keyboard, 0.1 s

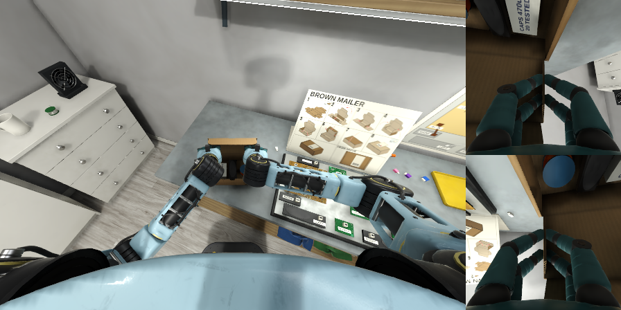R 90 526 365, 12 65 75, -98 -2 17, 0, tips 18 -4 130, 19 8 130, -19 8 131, -19 -5 130. L -93 523 366, -11 65 75, -99 2 -17, 0, tips 19 6 130, 19 -6 130, -19 -6 131, -19 6 130. Base. Head 0 56. Camera 667, 0 83 55, 100 0 0

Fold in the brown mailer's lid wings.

R> d1 f5 s6 i5 q1 L> a1 f5 s5 i5 e1
